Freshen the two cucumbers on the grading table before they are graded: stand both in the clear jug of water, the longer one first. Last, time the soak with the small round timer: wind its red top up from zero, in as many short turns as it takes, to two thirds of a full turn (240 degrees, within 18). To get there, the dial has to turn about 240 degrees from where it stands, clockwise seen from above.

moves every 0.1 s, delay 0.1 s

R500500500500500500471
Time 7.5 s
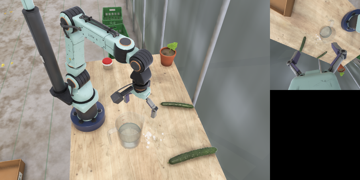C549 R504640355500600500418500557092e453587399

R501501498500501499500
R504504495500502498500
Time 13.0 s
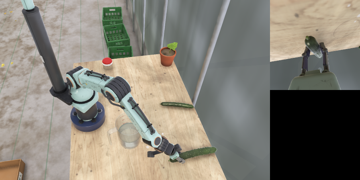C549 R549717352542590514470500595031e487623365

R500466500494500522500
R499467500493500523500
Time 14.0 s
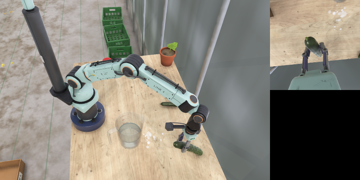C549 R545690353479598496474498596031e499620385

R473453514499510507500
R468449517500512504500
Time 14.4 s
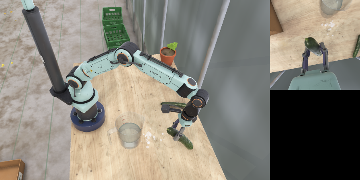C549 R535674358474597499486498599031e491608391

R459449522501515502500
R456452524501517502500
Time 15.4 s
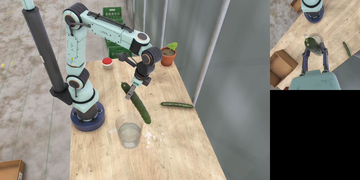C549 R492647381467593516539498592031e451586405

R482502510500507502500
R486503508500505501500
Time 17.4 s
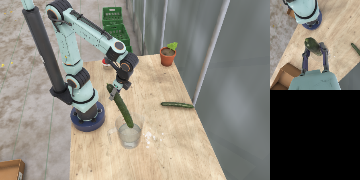C549 R481663387470594517554502584031e443585408

R507542495
R507541495
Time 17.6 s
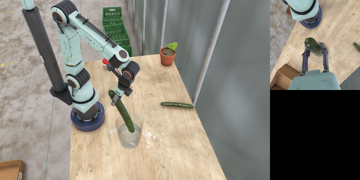C549 R483672386470594517554502584031e448586405

R506538496
R505535496
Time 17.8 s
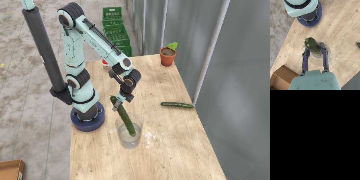C549 R484677385470594517554502584031e453587402

R505528497500500499500
R504522498
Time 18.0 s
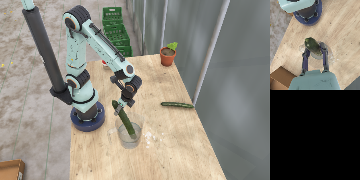C549 R485684384471594517554502584031e458588400

R503514498
R501509499
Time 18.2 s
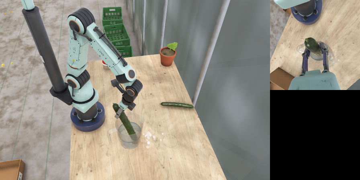C549 R485687384471594517554502584031e460589398

hold
hold
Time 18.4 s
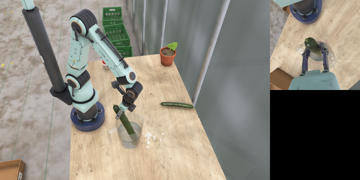C549 R485687384471594517554502584031e461589398

hold
R500500500500500500519
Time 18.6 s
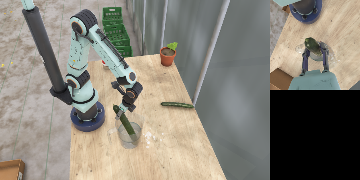C549 R485687384471594517554502584031e461589398

hold
hold
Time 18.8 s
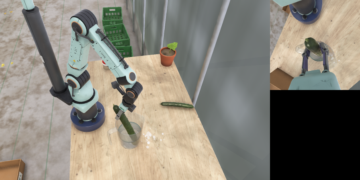C549 R485687384471594517554502584031e461589398

hold
hold
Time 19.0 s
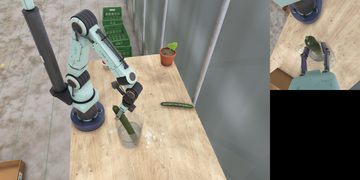C549 R485687384471594517554502584050e461589398

hold
hold
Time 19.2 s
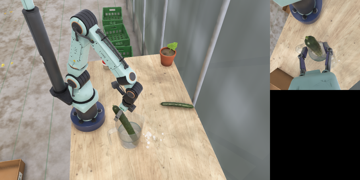C549 R485687384471594517554502584050e461589398

hold
R502495499
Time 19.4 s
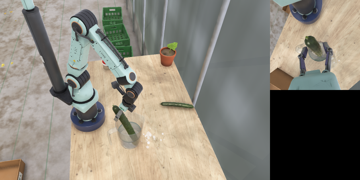C549 R485687384471594517554502584050e461589398

R503490499
R506481498
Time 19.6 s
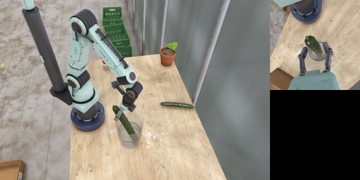C549 R486686384471594517554502584050e460589398

R508475498499500500500
R513472502498498498500
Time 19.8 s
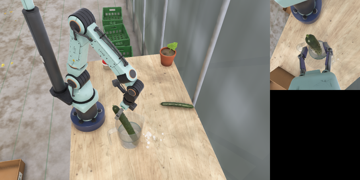C549 R487681383471594516554502584050e458588399

R517475508496496495500
R524484518494493492500
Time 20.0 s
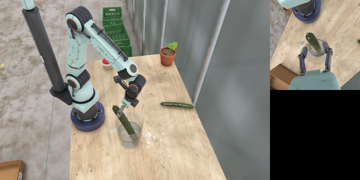C549 R491676385474596513552502585050e456587401

R528493526492490489504
R532503533491489486500
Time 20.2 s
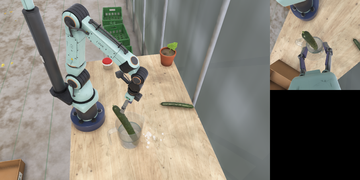C549 R495675389478597508548503588050e454587404

R534509536491488484500
R534515538492488484500
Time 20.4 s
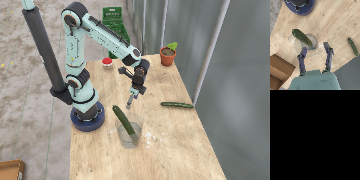C549 R500677395487599501542504591054e453586406

R534519538493487483500
R534523538494487483500
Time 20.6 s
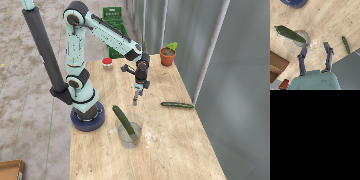C549 R506680401497600496535505593054e455587407

R535527538495487482500e525506502
R535532538496488482500
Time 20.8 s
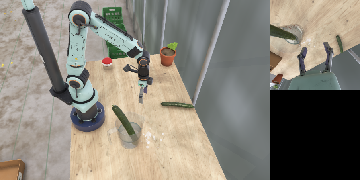C549 R514686410511599492526505596054e460588408

R534536538498488481500
R533539537499488482500
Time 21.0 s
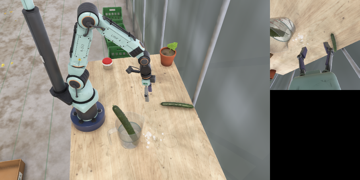C549 R519690415520598492522504598054e467590408

R531542535500488482500
R529541532500489484500
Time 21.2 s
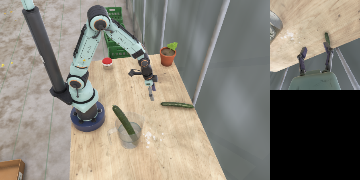C549 R526700423533594494513502599054e475594410

R525538528501490486500
R519530521501493490500
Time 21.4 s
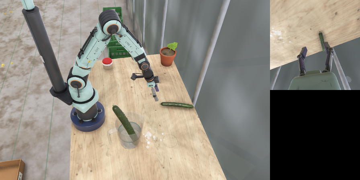C549 R530706428541591497507501600054e483599412

R513521513501495493500
R507512506500498496500
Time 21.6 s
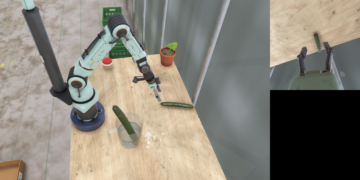C549 R532709430544590498505500600054e488603414

hold
hold
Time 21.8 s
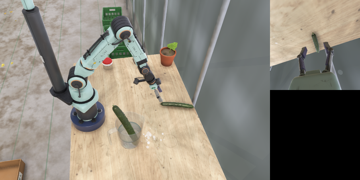C549 R532710430545589498504500600054e489604415

hold
R501504500
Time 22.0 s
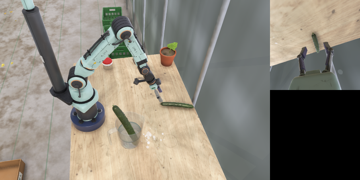C549 R533710430545589498504500600054e489604415

R504509500
R508518499
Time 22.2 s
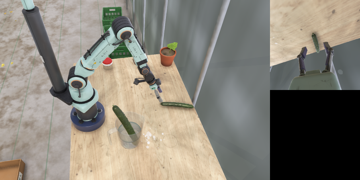C549 R533712430545589498504500600054e490605415

R511525499
R512530499
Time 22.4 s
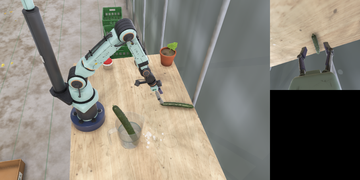C549 R535716430545589498504500600054e494608415

R512530499500501500500
R510524499
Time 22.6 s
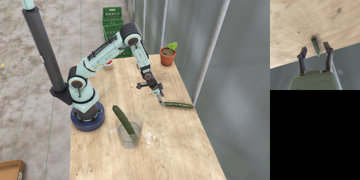C549 R537721430545589498505500600054e498613416

R507517500
R504509500
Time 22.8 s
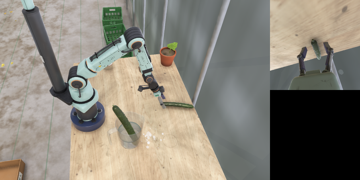C549 R539725430545589497505500600054e500616416

hold
hold
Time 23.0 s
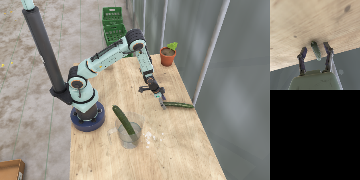C549 R539726430545589497505500600054e501617416

R500500499500500500460
hold
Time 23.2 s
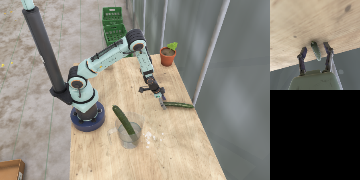C549 R539726430545589497505500600053e501617416

hold
hold
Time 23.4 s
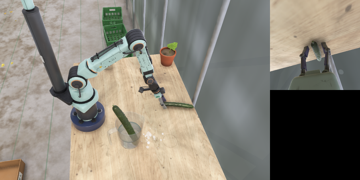C549 R539725430545589497505500600021e501617416

hold
hold
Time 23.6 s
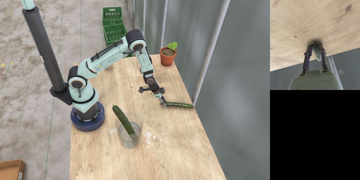C549 R539725430545589497505500600019e501617416

hold
hold
R500496500
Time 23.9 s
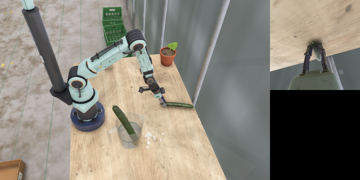C549 R539725430545589497505500600019e501617416

R500491499499499500500
R498481496497497500500
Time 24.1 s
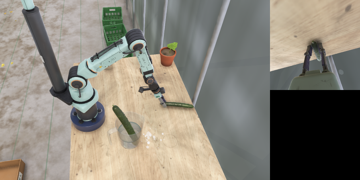C549 R539724430545589497505500600019e500616416

R496472493493495500500e483478497
R493463488489492500500
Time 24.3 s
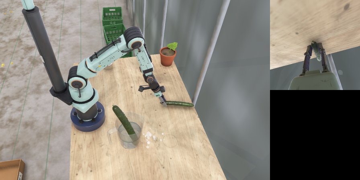C549 R538720429545589496502504600019e497612415

R491457484485490501500
R490454480483488502500
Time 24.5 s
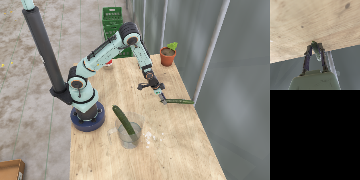C549 R537713426545589491496512599019e492607415

R489453479482488503500
R489454479482488504500
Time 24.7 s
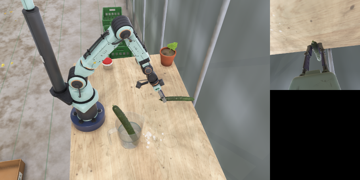C549 R534702421544588483487525596019e486601415

R489455479481488504500
R489457479481487505500
